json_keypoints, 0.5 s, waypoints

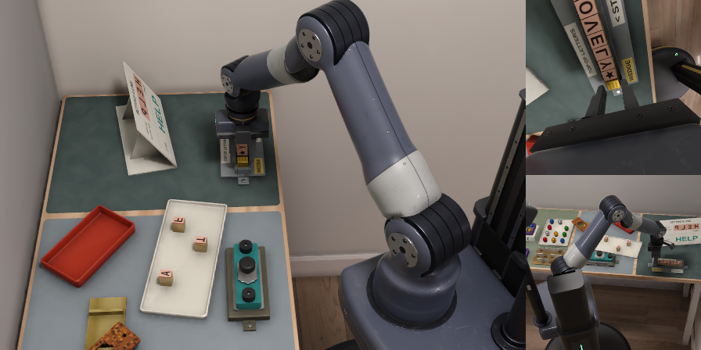R 185 -488 51, 0 0 -100, -93 37 0, 29. Base. Camera 670 630 1252, -30 -63 -72, -91 42 2
{"arm": {"points": [184.9, -487.9, 171.4, 207.4, -497.1, 51.4, 161.6, -479.1, 51.5]}, "base": [0.0, 0.0, 0.000]}

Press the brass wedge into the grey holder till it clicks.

{"arm": {"points": [185.0, -487.4, 174.1, 197.8, -492.6, 54.1, 171.6, -482.2, 54.2]}, "base": [0.0, 0.1, 0.000]}
